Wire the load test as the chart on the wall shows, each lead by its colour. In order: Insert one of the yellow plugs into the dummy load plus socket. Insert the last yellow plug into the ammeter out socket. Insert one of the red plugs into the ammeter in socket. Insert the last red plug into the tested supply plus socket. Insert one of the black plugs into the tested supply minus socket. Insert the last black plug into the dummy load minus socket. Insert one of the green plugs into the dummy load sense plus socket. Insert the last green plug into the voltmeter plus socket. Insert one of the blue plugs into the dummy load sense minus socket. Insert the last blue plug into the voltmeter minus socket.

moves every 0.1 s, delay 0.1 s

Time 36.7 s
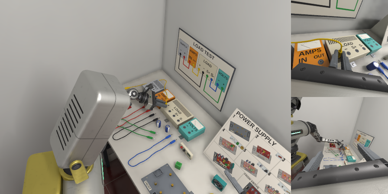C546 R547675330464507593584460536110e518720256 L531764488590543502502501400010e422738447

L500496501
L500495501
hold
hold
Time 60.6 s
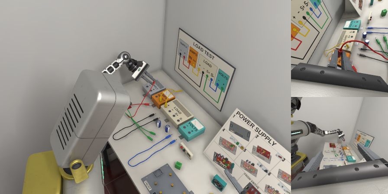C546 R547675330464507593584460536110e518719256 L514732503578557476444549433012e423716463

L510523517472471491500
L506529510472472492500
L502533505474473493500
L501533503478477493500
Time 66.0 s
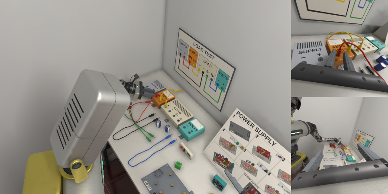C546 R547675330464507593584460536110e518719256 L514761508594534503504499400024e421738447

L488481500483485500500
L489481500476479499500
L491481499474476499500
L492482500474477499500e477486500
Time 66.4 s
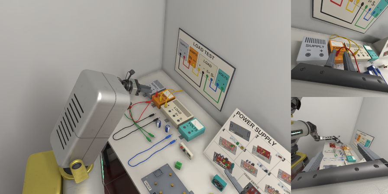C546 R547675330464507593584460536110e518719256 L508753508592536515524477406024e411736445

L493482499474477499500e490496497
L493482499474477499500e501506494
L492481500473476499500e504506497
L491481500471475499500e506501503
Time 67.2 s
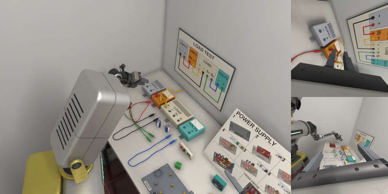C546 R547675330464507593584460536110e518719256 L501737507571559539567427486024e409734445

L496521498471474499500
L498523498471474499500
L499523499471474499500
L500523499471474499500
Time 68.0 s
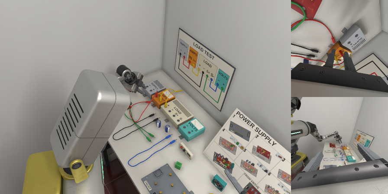C546 R547675330464507593584460536110e518719256 L498754506547586520535461585027e424736450

L502522499475478500500
L502520500481483500500
L502517499488489500500
L502512500
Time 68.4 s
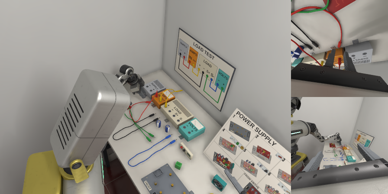C546 R547675330464507593584460536110e518719256 L499763506544590502503496600027e432736451

L502506500
L501502500
hold
hold
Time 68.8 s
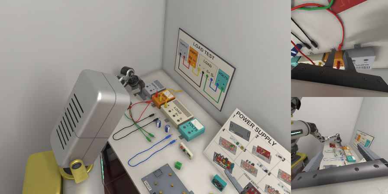C546 R547675330464507593584460536110e518719256 L500767506544590500499500600027e433737450

L502506501500501500495
L505512501500503500500
L510520502500504500500
L512524502500504500500
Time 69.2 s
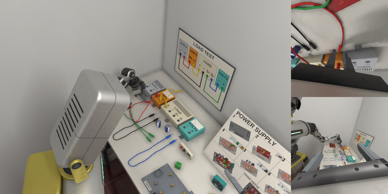C546 R547675330464507593584460536110e518719256 L501770506544590499502500600022e434737451

L510521501
L507514500501501500500
L503507499
hold
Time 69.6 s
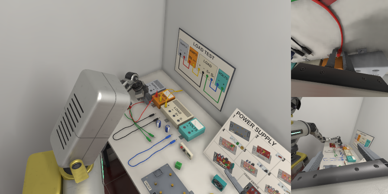C546 R547675330464507593584460536110e518719256 L505778506544590498505500600022e437737450

hold
L500500500500500500478
hold
hold
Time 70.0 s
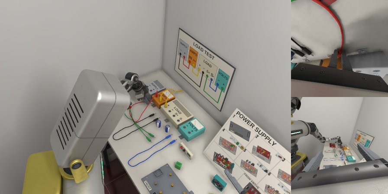C546 R547675330464507593584460536110e518719256 L505778506544590498505499600012e437737450

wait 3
L498497501
L496492501
L494483501501502500500
L493477500504505500500
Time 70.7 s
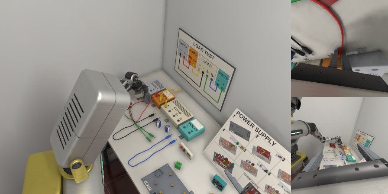C546 R547675330464507593584460536110e518719256 L504777507544590498505499600012e437737451

L494473501512513501500
L496472501520521502500
L497471502525525502500
L498471502527527502500e481496500
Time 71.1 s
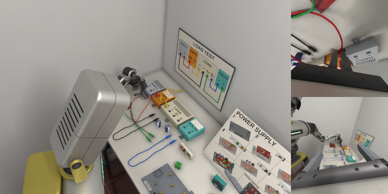C546 R547675330464507593584460536110e518719256 L502766507543590506524482596012e431734452

L499471503528528502500
L500472504528528502500
L501471505528528502500
L502471505527528502500
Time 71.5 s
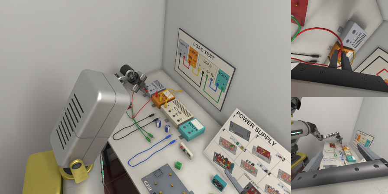C546 R547675330464507593584460536110e518719256 L501753508547585525559449563012e422732453

L503472507527528502500
L504473509528528502500
L505474511528528502500
L507477514528528502500
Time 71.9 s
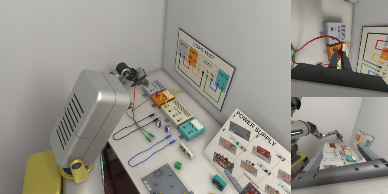C546 R547675330464507593584460536110e518719256 L503741511557574536576436509012e416728454

L510484518528528502500
L512493521528528502500
L511507519528528502500
L508518514528528502500
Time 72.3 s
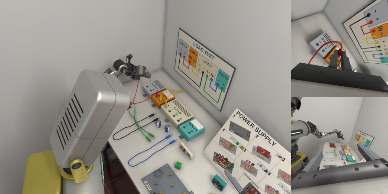C546 R547675330464507593584460536110e518719256 L507734518571560537570447452012e414724456

L504524508527527501500
L502526504526526502500
L502528502526524502500
L501528501524523502500
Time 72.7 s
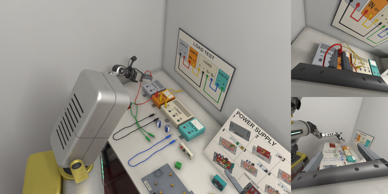C546 R547675330464507593584460536110e518719256 L509743523583549527543476413012e416727455

L500528500516516501500
L500527499508508501500
L500521499
L500513500
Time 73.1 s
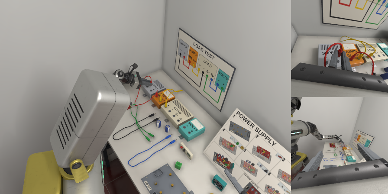C546 R547675330464507593584460536110e518719256 L509755523588544518521499402012e421731453

L500506500
L500502500
hold
hold
L501502499
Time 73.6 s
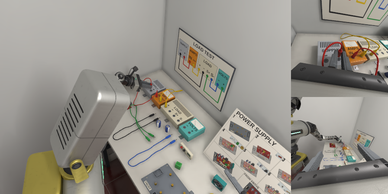C546 R547675330464507593584460536110e518719256 L509759523588545518521500402012e422733452

L501504497
L501506498
L500509499
L500515500500500501500
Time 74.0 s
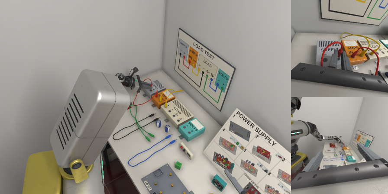C546 R547675330464507593584460536110e518719256 L510760522588545518521500402012e422733451

L500522500499500503500
L501523500499500505500
L501524500499500506500
L501523501
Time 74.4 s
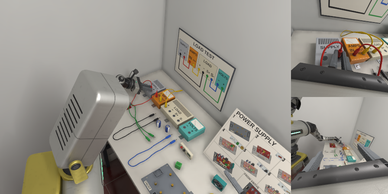C546 R546674329464507593584460536110e518719256 L510764522587545518521500402012e424734451

hold
L500514501499500503500
L500508501499500501500
L500503500499499500500e500504497
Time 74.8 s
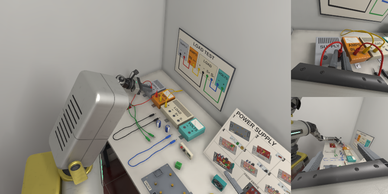C546 R546675329464507593584460536110e518719256 L510765522587546518520501402012e424734451

L500499500500499499500
L500498500
hold
hold
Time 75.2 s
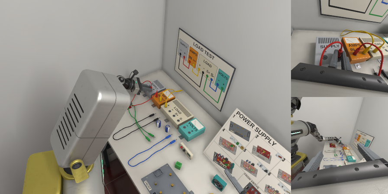C546 R547675330464507593584460536110e518719256 L510765522587545519521500402012e424735450

L499498500500500500512
hold
L498498500
hold
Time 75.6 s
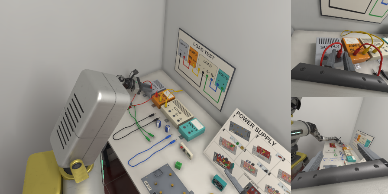C546 R547675330464507593584460536110e518719256 L509764522587545519521500402024e423735450

hold
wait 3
L497497499
L492492498
L487483496
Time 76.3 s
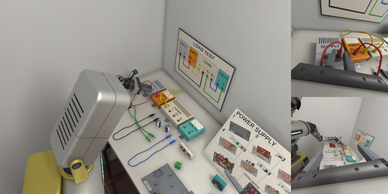C546 R547675330464507593584460536110e518719256 L509764522587545519521500402024e423735450

L484476494501501500500
L485471491504504501500
L488470488507509503500
L492470485514517507500
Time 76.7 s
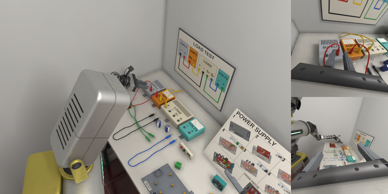C546 R547675330464507593584460536110e518719256 L502754519588545518519503402024e414732449

L495471481520524509500
L498474477523527510500
L500477474524528511500
L502481471524528511500
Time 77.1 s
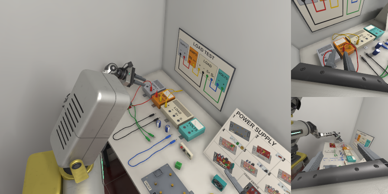C546 R547675330464507593584460536110e518719256 L500742511585553503485529406024e410725453

L504485468523528511500
L505490467523528511500
L506494466523528511500
L507499466523528511500
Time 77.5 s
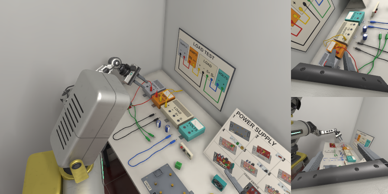C546 R547675330464507593584460536110e518719256 L501735497573567491444553436024e408718457

L508503466523528510500
L508509467524528510500
L508513468524527511503
L508518471523527511500
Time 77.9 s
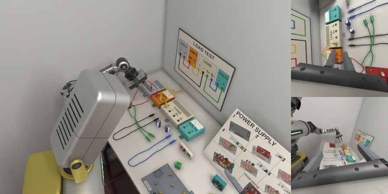C546 R547675330464507593584460536110e518719256 L505736483557582491418556487024e409711460

L508522474523528511500
L508527479523528511500
L508529483523527510500
L506532488523527510500
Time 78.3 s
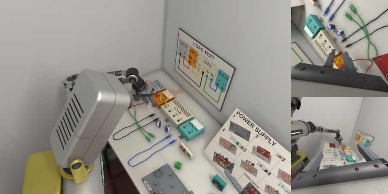C546 R547675330464507593584460536110e518719256 L508746471540591502416536540027e414702465

L506533493523527510500
L505533497518522508500
L505531500512515506500
L504523501506507503500
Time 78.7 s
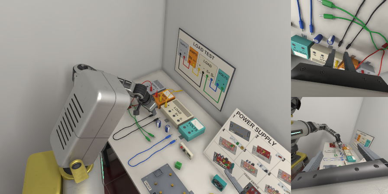C546 R547675330464507593584460536110e518719256 L511760468531593519436506576027e426689470

L503513501
L501506501
hold
L500500500500500500500
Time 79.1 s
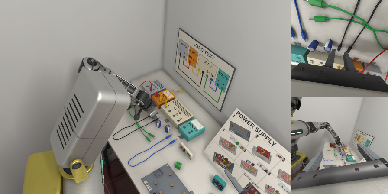C546 R547675330464507593584460536110e518719256 L512767468530593522440500580027e434682471

hold
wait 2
L502505502500501500492
L504512505500502500500
L507520507500503500500e527484499
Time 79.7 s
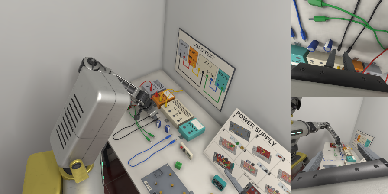C546 R547675330464507593584460536110e518719256 L513768468530593522441500581019e435681471

L509524507501503499500e536481497
L508520506e532487496
L504514503e520496497
L502507501e511497498
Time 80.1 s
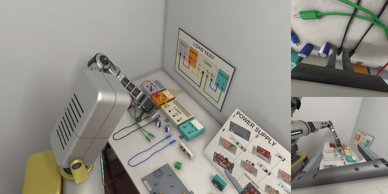C546 R547675330464507593584460536110e518719256 L516777471531592522444500583019e448675470

Le504499499
hold
L500500500499500500481
hold
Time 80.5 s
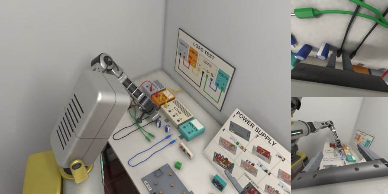C546 R547675330464507593584460536110e519720256 L516779472531592522444500583019e451675470

hold
hold
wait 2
L500494500
L500486501
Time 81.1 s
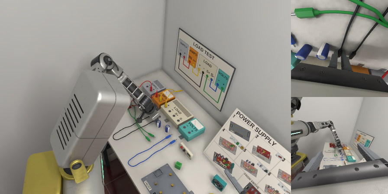C546 R547675330464507593584460536110e519720256 L516778472531593521444500583012e451675470

L500475501499499499500
L499467503497496498500e468501503
L499465504491489496500e454521504
L499467504485483493500
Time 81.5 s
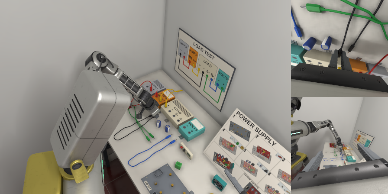C546 R547675330464507593584460536110e519719256 L516768472532592520442503581012e442674471

L500467506481480491500e450570494
L499465509477476490500
L494464517475473489500
L495465521475472488500
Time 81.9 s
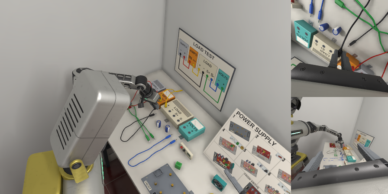C546 R547675330464507593584460536110e518720256 L516753475540591505423531556012e422698468

L494470526475472489500
L494473530475472489500
L494478533476472488500
L493482536476472488500
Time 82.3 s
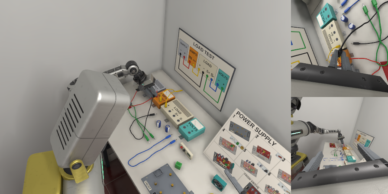C546 R547675330464507593584460536110e519720256 L513740486557582491418557504012e417711464

L492486537475473488500e498509495
L492489538475473488500e498505497
L492493540476472489500
L492496540476472489500
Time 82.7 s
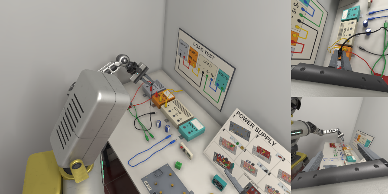C546 R547675330464507593584460536110e518719256 L510733502575566490439562450012e416715461

L492500540476472488500
L492505540475472488500
L492511538475473488500
L493519534476473488500
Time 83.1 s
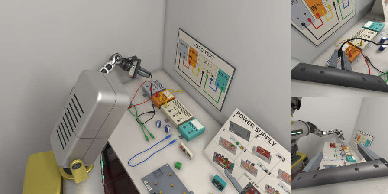C546 R547675330464507593584460536110e518719256 L506733519586550502478542412012e418719460

L494527526477473489500
L496535517478475490500
L498538509484482493500
L499538504492491496500
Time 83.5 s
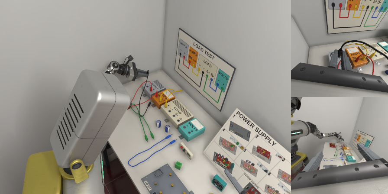C546 R547675330464507593584460536110e518719256 L504744531589539522520508402012e419727456

L500532501
L500522500500499500500
L500512500
hold
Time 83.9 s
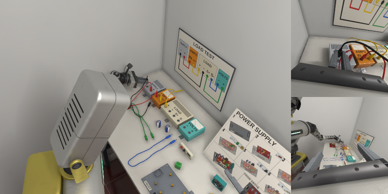C546 R547675330464507593584460536110e518719256 L503758532589538526529500404012e423732453

hold
hold
hold
hold
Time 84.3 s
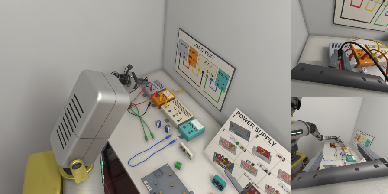C546 R547675330464507593584460536110e518719256 L503759532589538527529500404012e423733452

hold
L500499501
hold
L500500500
